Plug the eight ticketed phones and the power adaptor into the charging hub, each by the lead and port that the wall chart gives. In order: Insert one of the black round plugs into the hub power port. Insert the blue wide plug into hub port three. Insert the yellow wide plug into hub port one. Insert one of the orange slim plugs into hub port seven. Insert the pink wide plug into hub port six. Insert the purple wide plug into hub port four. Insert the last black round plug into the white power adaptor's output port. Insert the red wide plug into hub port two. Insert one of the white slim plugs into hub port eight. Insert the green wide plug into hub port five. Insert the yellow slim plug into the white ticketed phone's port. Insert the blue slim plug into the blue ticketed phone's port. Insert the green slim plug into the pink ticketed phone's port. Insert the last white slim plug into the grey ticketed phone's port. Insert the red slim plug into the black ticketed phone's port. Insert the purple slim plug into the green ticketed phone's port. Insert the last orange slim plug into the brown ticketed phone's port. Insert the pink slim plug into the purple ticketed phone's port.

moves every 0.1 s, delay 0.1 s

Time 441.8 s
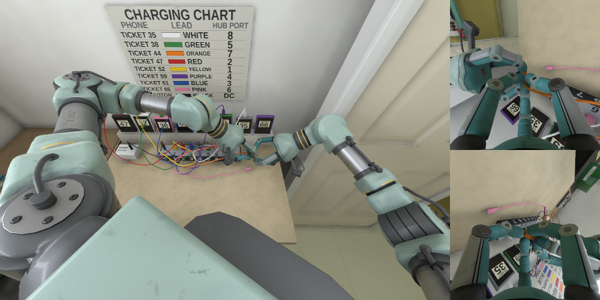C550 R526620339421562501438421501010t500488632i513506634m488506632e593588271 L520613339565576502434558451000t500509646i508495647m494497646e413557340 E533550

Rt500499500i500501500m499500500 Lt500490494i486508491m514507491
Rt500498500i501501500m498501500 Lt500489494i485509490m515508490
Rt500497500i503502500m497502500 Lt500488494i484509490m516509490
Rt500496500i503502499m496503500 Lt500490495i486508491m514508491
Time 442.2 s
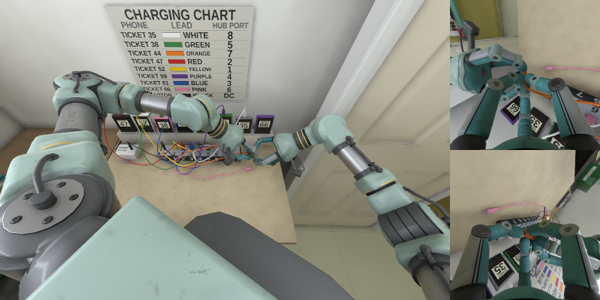C550 R526620339421562501438421501013t500487632i515506634m487507632e593588271 L521613339565576502434558451000t500508646i507496646m495497646e413558340 E533550

Rt500494500i504503499m496503500 Lt500492496i488507493m512506493
Ri503504499
Ri501502499
hold
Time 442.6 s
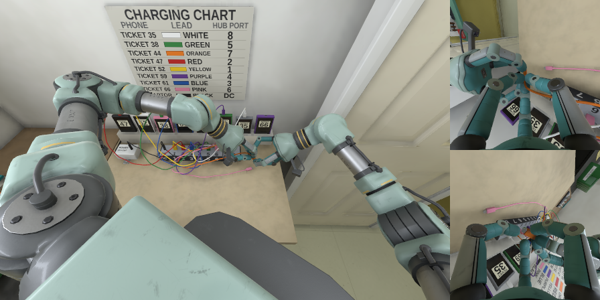C550 R525619339421562501438421501024t500481632i518510633m483510632e593588271 L521613339565576502434558451000t500508646i507496647m495497646e413558340 E533550

Ri499500500
R502497498
R505495498
R512493498 L498495500499498501500
R519494498 L495489502498494502500
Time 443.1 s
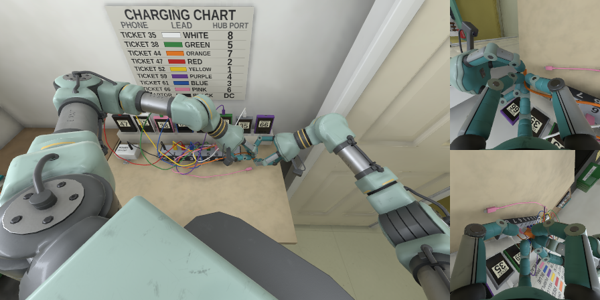C550 R527618339421562501438421501024t500480632i518510633m482510632e594587271 L520613339565576502434557451000t500508646i507496647m495497646e413557340 E533550

R523495498 L489476506496488504500
R523496498 L482462510494480507500
R517497498500500499500 L477451514491475509500
R509498499500500497500 L474447515490472511500t500491495i487508492m512507492
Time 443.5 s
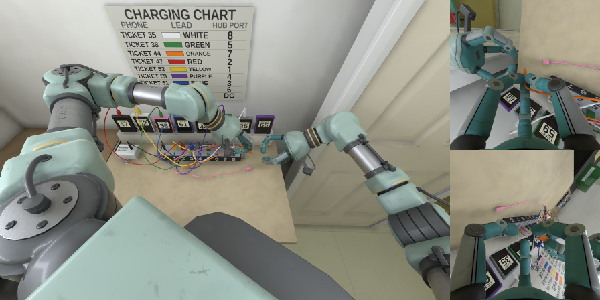C550 R535618339422562501438422501024t500480632i518510633m482510632e597586270 L515602343559580509443549435000t500508646i507496647m495497646e410551339 E533550

R501500501500500492500 L473447516490471511500t500490494i486508491m514508491
R496501503500499487500 L473447517490471511500t500488494i484509490m516509490
R494502504501499483500 L473452519490471511500t500488493i484510489m516509489e505465499
R494502504501499481500 L473458521490471511500
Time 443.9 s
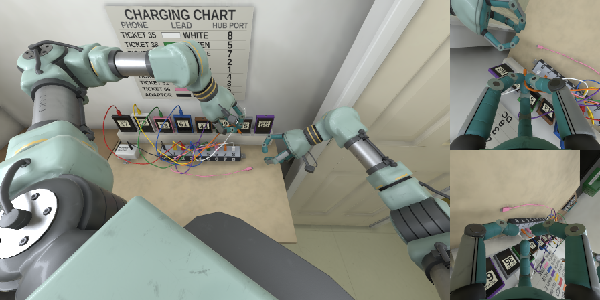C550 R534619341430572500428430501024t500480632i518510633m482510632e595581273 L505585350544588516464534413000t500508646i507496646m495498646e409539338 E533550

R494503504501499481500 L473469526490470511500
R494503504500499481500 L473480530490470511500
R494504504500499481500 L472490534490471511500
R494503504500499481500 L472495536490471511500t500489495i486508491m514508491
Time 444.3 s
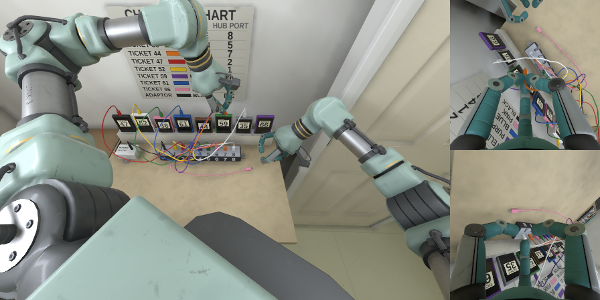C550 R533621343448586500414448499024t500480632i518510633m482510632e591575278 L494577360526595517494519402000t500508646i507496646m495497646e411531338 E533550

R494503504500500481500 L471498537490471511500t500491496i488507493m512506493
R493503504501500481500 L472498538491471511500t500491495i487507492m512507492
R493503504501499481500 L472504536491471511500t500491495i488507492
R493503504501499481500 L474512534491472511500
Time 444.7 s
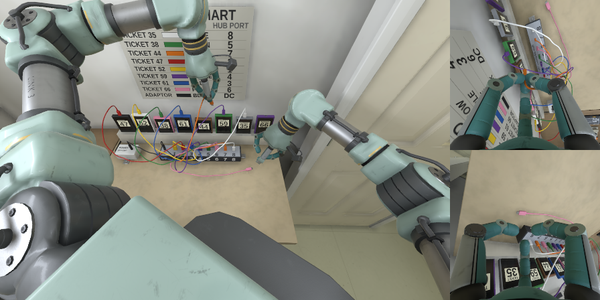C550 R531623344469595500405469499024t500480632i518510633m482510632e585568283 L484577374508599511527508404000t500509646i507496647m495497646e415527339 E533550

R494504504500499481500 L479528527492475510500t500490495i487508492m513507492
R494504504500499480500 L486543518494481508500i488507493m512506493
R494504503500499482500 L492548508496487505500i487508492m513507492
R495502502500499486500 L496542503498491503500t500491495i488507492m512507492
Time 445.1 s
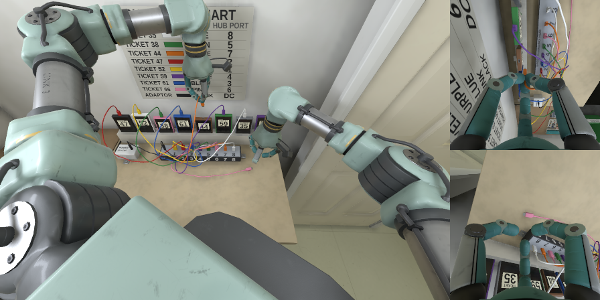C550 R529625346492600500400492497024t500480632i518510633m482510632e574563288 L477591381496600502550504414000t500508646i507496647m495497646e420530342 E533550

R497501500500500491500 L498526500t500490495i487508492m513507492
R499499499 L500512498500497501500t500491495i488507492m512506492
hold
hold
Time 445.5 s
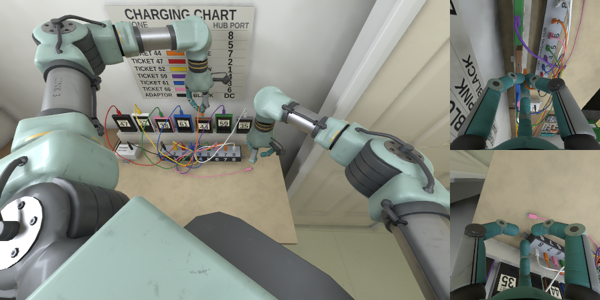C550 R529625347500600500400500497024t500480632i518510633m482510632e570562289 L477598382495600501554504416000t500508646i507496647m495497646e421533343 E533550

hold
hold
hold
hold
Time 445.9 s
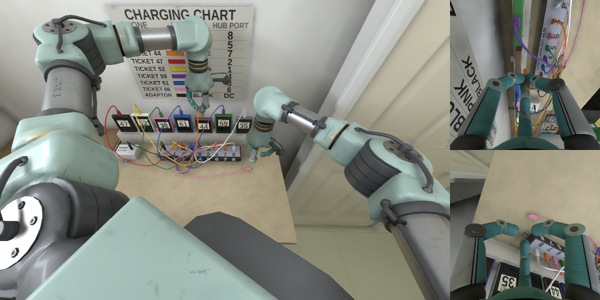C550 R529625347500600500400500497024t500480632i518510633m482510632e570562289 L477598382495600501554504416000t500508646i508496646m495497646e421533343 E533550

R499498498
hold
hold
hold
L500500500500502500500
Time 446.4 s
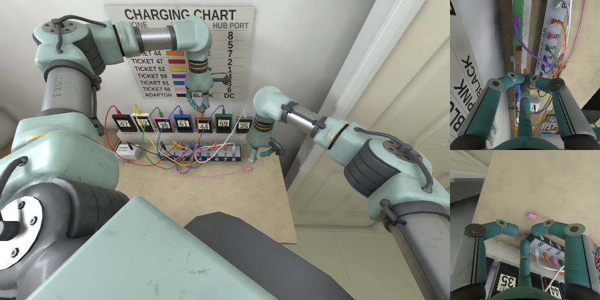C550 R529625347500600500400500497024t500480632i518510633m482510632e570562289 L477598382495600501554504416000t500508646i507496646m495497646e421533343 E533550

L500503503500503501500
L500505506500504502500
L501506508500505503500
L501506507500505503500
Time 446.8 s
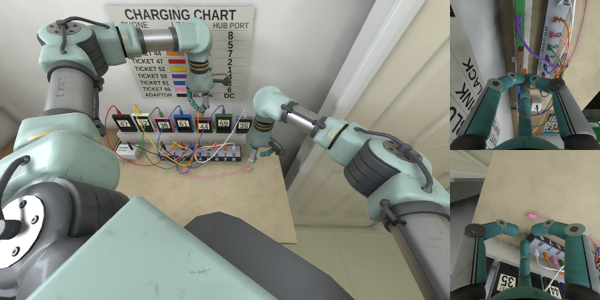C550 R529625347500600500400500497024t500480632i518510633m482510632e570562289 L477600384493600501551504414000t500508646i507496646m495497646e423534344 E533550

L500506506500505503500
L500505503
L500504501
L500504499
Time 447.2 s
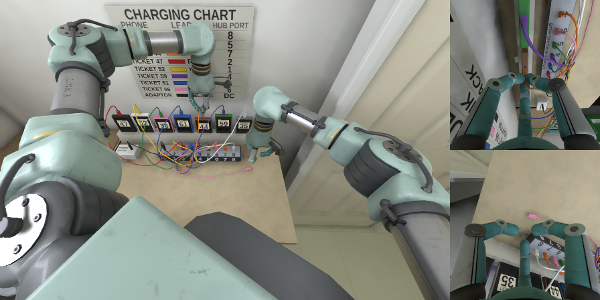C550 R528625347500600500400500497024t500480632i518510633m482510632e569562289 L477602386490600501547505412000t500508646i508496646m495497646e425535345 E533550

L500504498
L500504498500500500500
L500505498t500490495i487508492m512507492
L500505498t500489494i485509491m514508491
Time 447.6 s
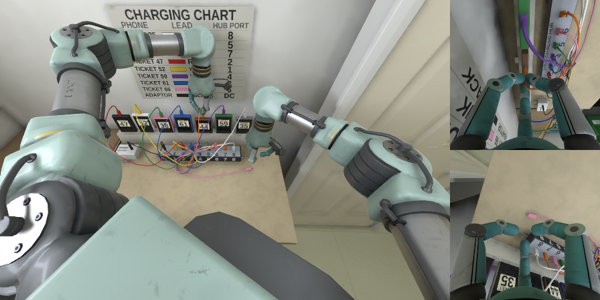C550 R529625347500600500400500497024t500480632i518510633m482510632e570562290 L477603387491600501547506412000t500508646i507495646m495497646e425536345 E533550

L500507498t500488494i484510490m515509490
L500509498t500487493i483510489m516509489
L501510498
hold
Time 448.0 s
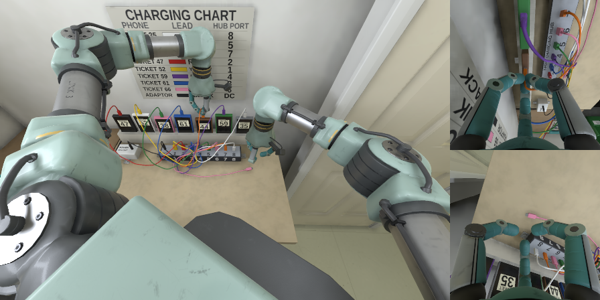C550 R529625348500600500400500497024t500480632i518510633m482510632e569562290 L477604387491600502547506412000t500508646i507495646m495498646e425537346 E533550

L501507498
L500505498
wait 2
R500502499t500501499i498499499m501499499 L500502498t500490494i486509491m514507491
R500505498t500503499i495497498m504498498 L500500498t500499497i495503495m503501496
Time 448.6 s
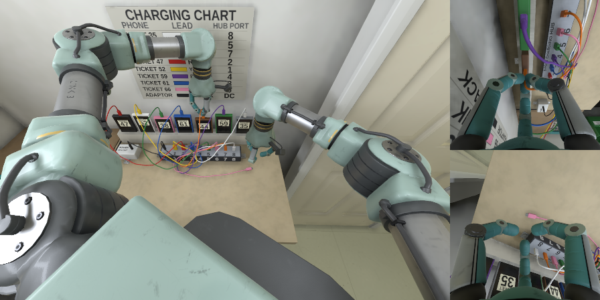C550 R529625348500600500400500497024t500480632i517510633m482510632e569562290 L477605387490600501547506412000t500508646i507495646m495498646e425537346 E533550

R499510498t500501500i499499499m501500500 Lt500509500i507497499m491495500
R499511498t500502499i497498498m503499499 L500498498t500512501i510494500m487492501
R499513497t500499501i501501501m500500501 L500492497t500512501i512494501m486491502
R499513496501500500500 L500482496500501499500t500506501i508496502m491494502
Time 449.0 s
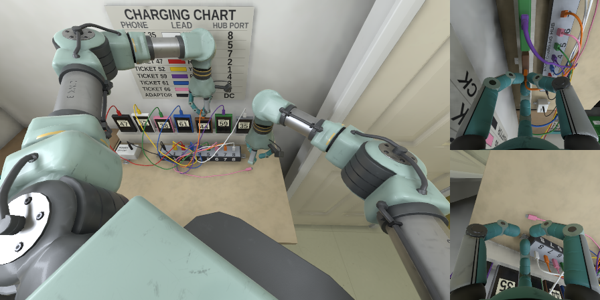C550 R528629347500600500400500497018t500482631i514508631m485509631e569565289 L477605386490600501547505412016t500518646i513492645m487493646e425537345 E533550

R498513496t500499501 L500468489502508497500i503498501m497498501
R499513497 L501459481504515494500
R499513497 L502464471507523491500t500499500i499500500
R498513497 L503477466508527489500
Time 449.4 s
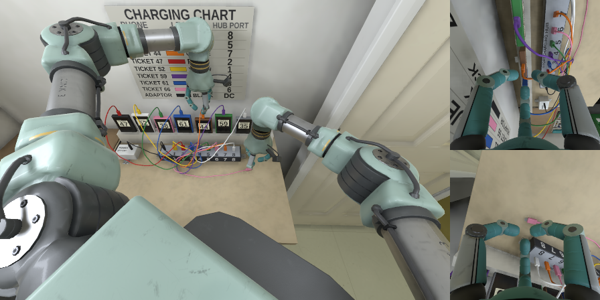C550 R528634347500600500400500497020t500482632i515509632m485509632e568568288 L477595383495600505537506407027t500521647i518489647m481489647e418533341 E533550

R498513498500501500500 L504490464508529488500
R498513498 L506496464508530488500
R500512498 L506498464508530488500
R500511498 L507499463508530488500
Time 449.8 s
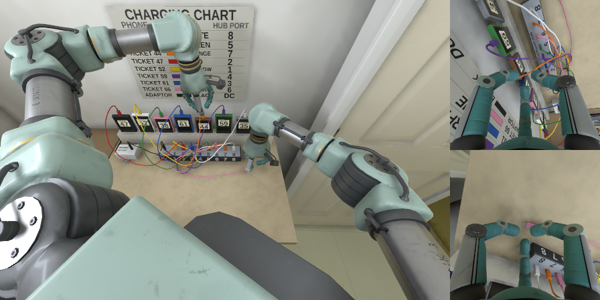C550 R527639347500600500400500498020t500482632i515509632m485509632e566571288 L479591371513598514504513401026t500521647i518489647m482489647e406538335 E533550

R501513498 L507500463508530488500
R500516498 L507503463508530488500
R500514497 L506507463508531488500
R500510498 L506511463508531488500
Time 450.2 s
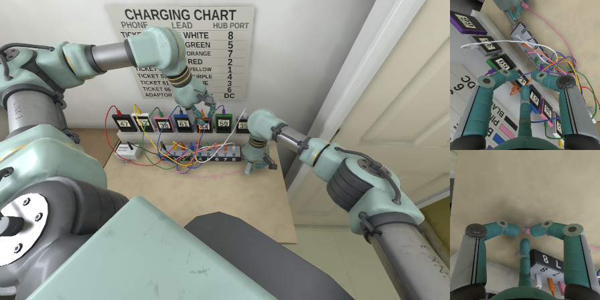C550 R527645347500600500400500498020t500482632i515509632m485509632e565575288 L482592359532594515471525408026t500521647i518490647m482489647e395544328 E533550

L506514463508530488500
L507516463508530487500
L507517463508530487500
L507516464508530488500
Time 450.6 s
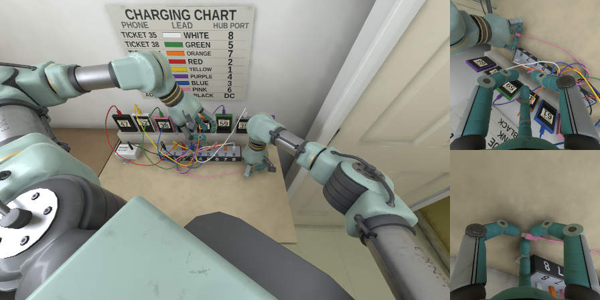C550 R527647347500600500400500498020t500482632i515509632m485509632e565576288 L485597347550586509445540427026t500521647i518490647m482489647e388548320 E533550

L506513469507526490500
L505510476505520492500
L503505485503511495500
Ri501500501
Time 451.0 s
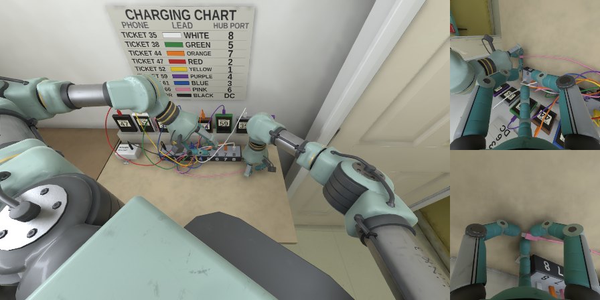C550 R527647347500600500400500498020t500482632i515509632m485509632e565576288 L487602337561579499432552449026t500521647i518490647m482489647e384549316 E533550

hold
Rt500500501
hold
Rt500504500i497498500m503498500
Rt500505500i496498500m504498501
Rt500505500i496497500
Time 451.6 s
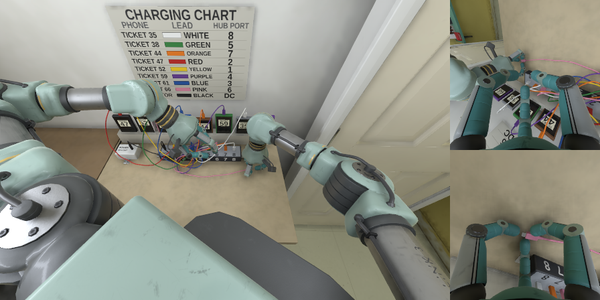C550 R527647347500600500400500498017t500484633i515508633m486508632e565576288 L487602336562579499431553450026t500521647i518490647m482489647e384549315 E533550

Rt500504500i498499500m502499500
Rt500504500i500501500m500501500
Rt500504500
Rt500500499i497499498m503499498
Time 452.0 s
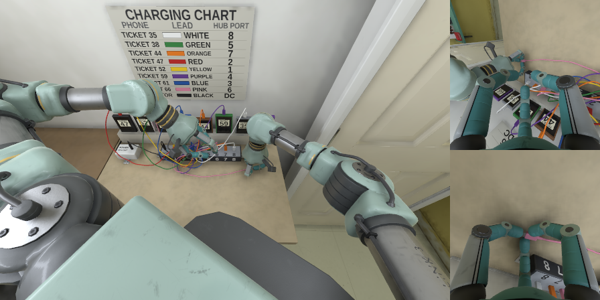C550 R527647347500600500400500498012t500489633i513508633m487507633e565576288 L487602336562579499431553450026t500521647i518490647m482489647e384549316 E533550

R500499498t500501498i494496497m506496497
hold
R500498498i495498498m505498498
Ri495499497m505498497
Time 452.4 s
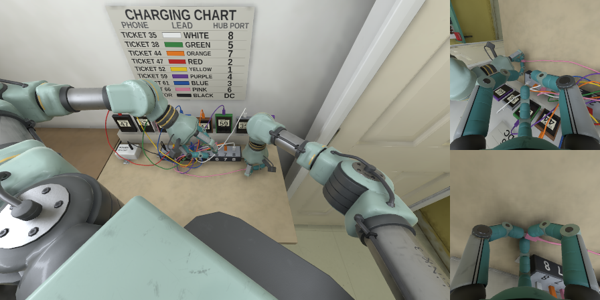C550 R527647347500600500400500498010t500489631i513506633m487506633e565576288 L487602336562579499431553450026t500521647i518490647m482489647e384549315 E533550

Ri494499497m506498497
hold
hold
R500495498 L507499498t500504500i503498500m497498500
R501491498 L515499498500501500500
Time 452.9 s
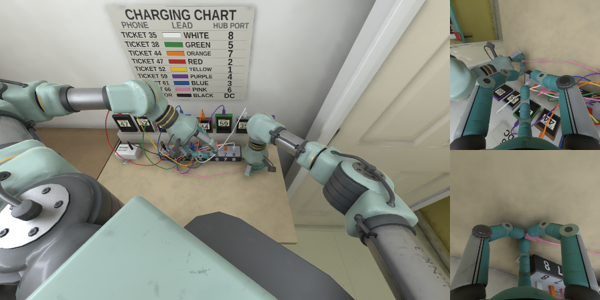C550 R527647347500600500400500498010t500489631i513506633m487506633e565576288 L487602336562579499431553450026t500521647i518489647m482489647e384549316 E533550

R501483497501500502500 L524498498
R503478496500500505500 L530498498
R505474494500501513500 L533498497501500500500
R508473493500501520500m506499496 L534498497
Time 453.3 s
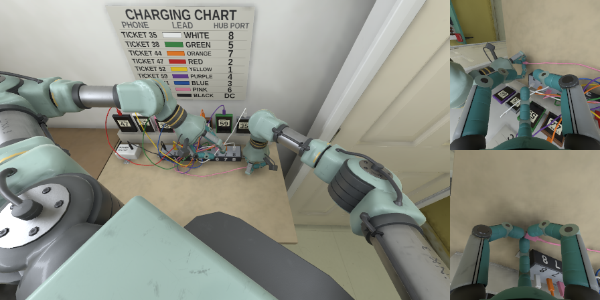C550 R528641346497600500400497498010t500489631i513506633m487506633e570573287 L496602336562579498431553451033t500524647i521488647m479488647e392549324 E533550

R509475491500501524500 L534497497
R509477490500500526500 L534497497
R508478490500500526500 L533497497
R508479491500501526500 L532498498
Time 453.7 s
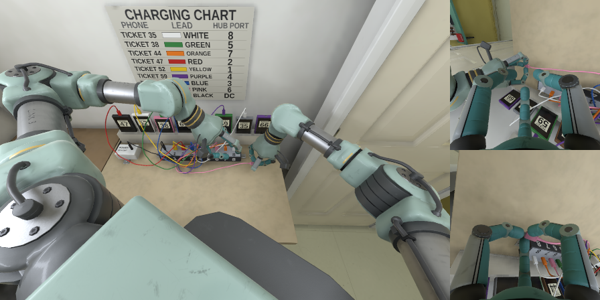C550 R529633344469595500405469499010t500489631i513506633m487506633e584576281 L507602335562579498431553451033t500524647i521488647m479488647e402549334 E533550

R508479491500501526500 L532498498
R508480491500501526500i493499496 L533498498
R509480491500501527500 L533497497501500500500
R508481491500501526500t500500501 L533497497
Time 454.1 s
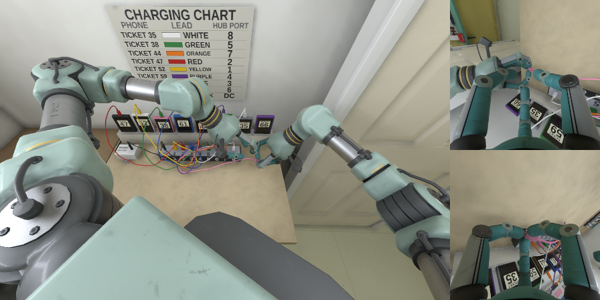C550 R531626341441581501419441500010t500489631i513506633m487506633e593582274 L518602335562579498431553451033t500524647i521488647m479488647e414549341 E533550

R508483492500501522500 L528497497
R505487493501500517500e504509493 L521498497e525488511
R502492495501500510500i493499496e502507495 L512498498
hold
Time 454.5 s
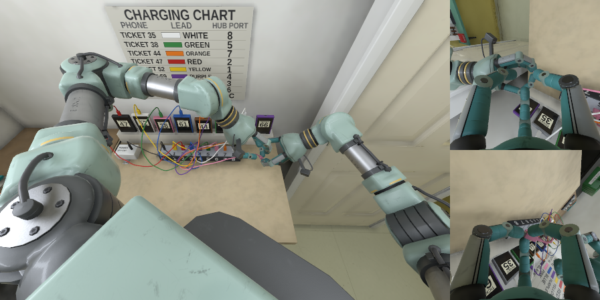C550 R532620339423563501437423501010t500489632i513506633m487506633e595587269 L527602335562579499431553451033t500524647i521488647m479488647e422547345 E533550

R500498497
Rm507499496
hold
hold
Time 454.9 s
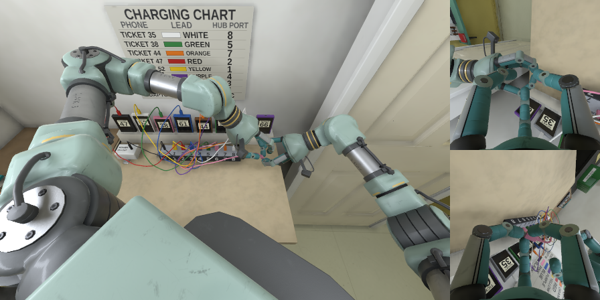C550 R533619339421562502438421500010t500489632i513506633m487506633e596587269 L528601335562579499431554451033t500524647i521488647m479488647e423546345 E533550

hold
R501499498
hold
hold
L499505501502498503500t500498499i498502499m503502499
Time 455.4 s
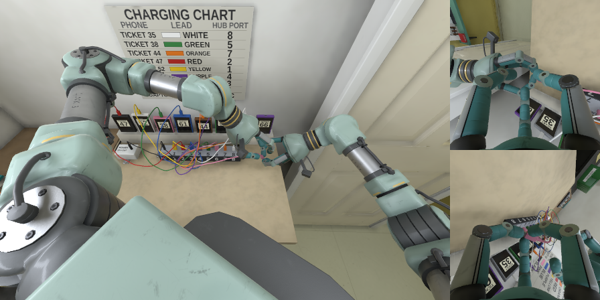C550 R533620339421562502438421500010t500489632i513506633m487506633e596587269 L528601335562579499431554451033t500524647i521488647m479488647e423546345 E533550

Rm507500496 L499511503505496505500t500494498i493505497m508505497
L498515503506495506500t500498499i498502499m503502499
Rt500499500 L499515503506495506500t500494498i493504497m507504497
L500515503504496504500t500501501i501499501m500500501
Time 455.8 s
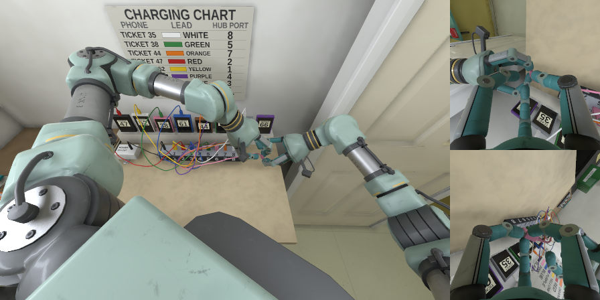C550 R533620339421562502438421500010t500489632i513506633m487506633e596587269 L527606337557582506430552451023t500520645i516491645m484491645e426547346 E533550

L502515504t500496499i495503498m506503498
Rt500502499i495498497m505498497 L503513503t500502501i502499501m498499501
L504510501t500496499i496502499m505503498
L504506499t500502501i504498502m495497502
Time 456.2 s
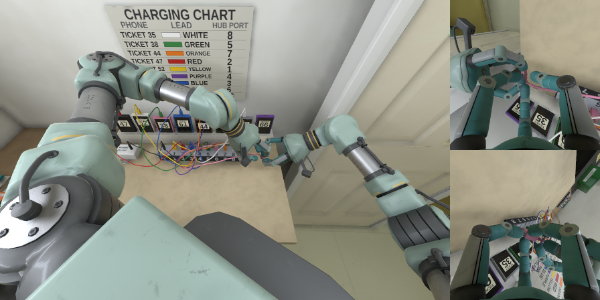C550 R533620339421562502438421500010t500489632i513506633m487506633e596587269 L528611338555583509430552450018t500519645i515492644m486492645e428550347 E533550

Lt500502501i503498502
Lm495497502
Rm506499497 Lt500501501
L500498498
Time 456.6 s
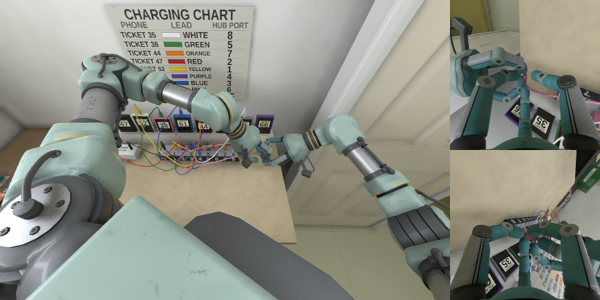C550 R533620339421562502438421500010t500489632i513506633m487506633e596587269 L529612338555583509430552450025t500521646i517490646m483490646e429550347 E533550

Lt500497500i497502500m503502500
Lt500495500m504502500
Lt500495500i496502500
Lt500495500i496502500m504502500
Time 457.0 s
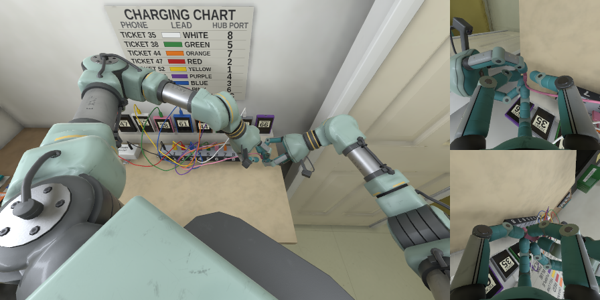C550 R533620339421562502438421500010t500489632i513506633m487506633e596587269 L529612338555583509430552450017t500516647i515492646m485492646e429550347 E533550

Lt500495500i496502500m504502500
Lt500495500i496502500m504502500
Lt500495500i496502500m504502500
Lt500495500i496502500m504503500
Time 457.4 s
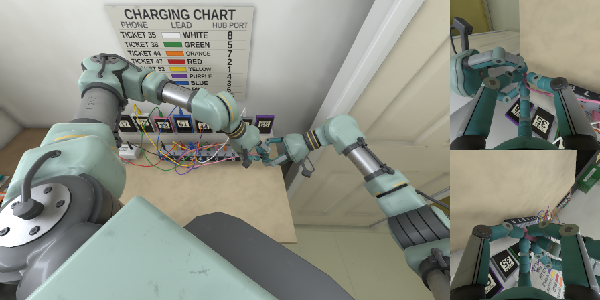C550 R533620339421562502438421500010t500489632i513506633m487506633e596587269 L529612338555583509430552450007t500511647i510494646m490494646e429550347 E533550

Lt500497500i496502500m504503500
Lt500501500i496503500m504503500
Lt500497498i498502498m503502498
Ri494499496 Lt500492496i492504495m508505495
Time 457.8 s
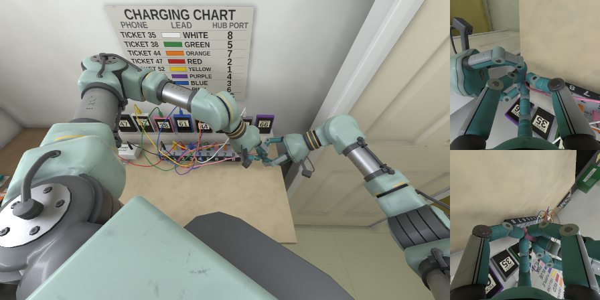C550 R533620339421562502438421500010t500489632i513506633m487506633e596587269 L529612338555583509430552450003t500510647i508496647m492495647e429550347 E533550

hold
Li493504496
Lt500492497i492505496m508505496
Li491506495m509505495
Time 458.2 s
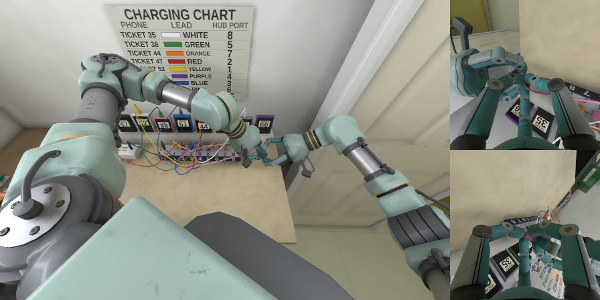C550 R533620339421562502438421500010t500489632i513506632m487505633e596587269 L529612338555583509430552450001t500508647i507495646m493495646e429550347 E533550

Lt500491496i490506494m510506494
Lt500490495i489507493m511507493
Ri496499498m505500498
Rt500501500i498500499m502500499
Rt500499500i501500500m499500500
Rt500498500i502501500m498501500
Rt500496500i503502500m497502500
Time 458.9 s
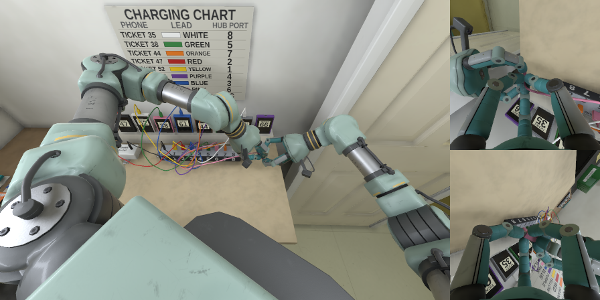C550 R533620339421562502438421500011t500489632i514506633m486505633e596587269 L528612338555583509430552450000t500507647i507495646m493496646e429550347 E533550

Rt500495500i504503500m496503500
Rt500493500i504503500m497503500
Ri502502500
Rt500497501m499502500
